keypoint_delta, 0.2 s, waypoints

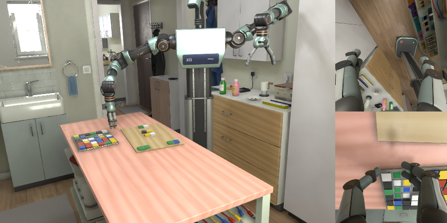R -361 508 1633, -3 100 3, 43 4 -90, 45, tips 0 -31 145, 12 30 146, -12 31 147. L 523 172 1629, 0 100 0, -100 0 4, 126, tips 0 75 145, 12 -74 147, -12 -74 147. Base. Camera 564, -1 26 97, 100 4 0

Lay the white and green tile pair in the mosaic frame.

R572500521505502501504499490t500500500i500500500m500500500 L501500500499500500499500500 B500500500
